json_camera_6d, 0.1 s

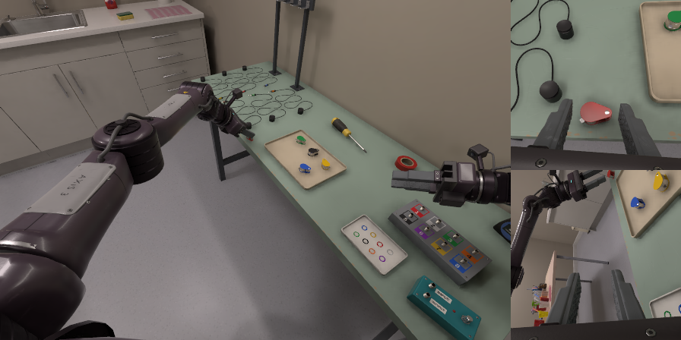R 327 22 529, -87 -7 49, 41 47 78, 32. L -29 -150 858, 56 19 81, 48 72 -50, 48. Camera 570, 0 -68 -73
{"right": {"position": [0.327, 0.022, 0.529], "rotation": [0.289, -0.881, 0.375, 0.407, 0.468, 0.784], "gripper": 0.032}, "left": {"position": [-0.029, -0.150, 0.858], "rotation": [0.671, -0.673, -0.312, 0.484, 0.716, -0.503], "gripper": 0.048}}

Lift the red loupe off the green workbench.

{"right": {"position": [0.327, 0.022, 0.529], "rotation": [0.290, -0.880, 0.375, 0.407, 0.468, 0.785], "gripper": 0.032}, "left": {"position": [-0.027, -0.147, 0.864], "rotation": [0.671, -0.673, -0.312, 0.484, 0.716, -0.503], "gripper": 0.048}}
